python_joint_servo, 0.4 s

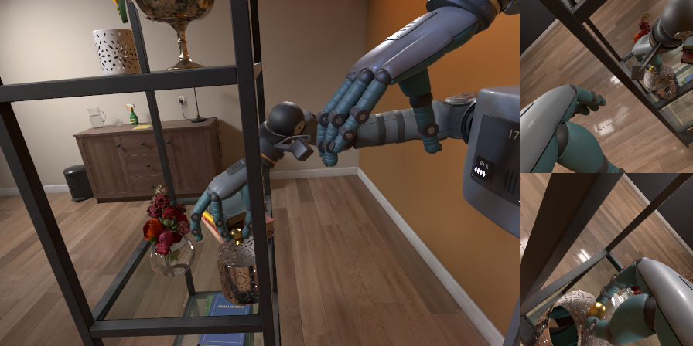R joints 80 14 -63 79 -131 77 -143, 575 21 126, 8 3 -100, 93 34 9, 41, tips 21 26 125, 21 56 125, 4 106 125, -13 107 122, -28 104 102. L joints 131 50 -79 115 -82 101 -114, 372 146 309, 0 0 -100, -100 0 0, 96, tips 15 12 123, 21 -106 124, 4 -106 125, -13 -107 122, -28 -104 102. Torso joints 762. Camera 492 463 410, 5 -93 -36, -100 -3 -8
right.servo_j([1.395, 0.248, -1.108, 1.375, -2.285, 1.349, -2.491])
right.gripper.move(0.041)
right.move_thumb(0.021, 0.026, 0.125)
right.move_index(0.021, 0.056, 0.125)
right.move_middle(0.004, 0.106, 0.125)
right.move_ring(-0.013, 0.107, 0.122)
right.move_little(-0.028, 0.104, 0.102)
left.servo_j([2.294, 0.872, -1.388, 2.004, -1.423, 1.769, -1.988])
left.gripper.move(0.096)
left.move_thumb(0.015, 0.012, 0.123)
left.move_index(0.021, -0.106, 0.124)
left.move_middle(0.004, -0.106, 0.125)
left.move_ring(-0.013, -0.107, 0.122)
left.move_little(-0.028, -0.104, 0.102)
torso.move(0.762)

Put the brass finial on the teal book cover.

right.servo_j([1.387, 0.298, -1.102, 1.432, -2.276, 1.367, -2.478])
right.gripper.move(0.026)
right.move_thumb(0.021, 0.032, 0.124)
right.move_index(0.021, 0.050, 0.123)
left.servo_j([2.295, 0.871, -1.387, 2.004, -1.423, 1.769, -1.987])
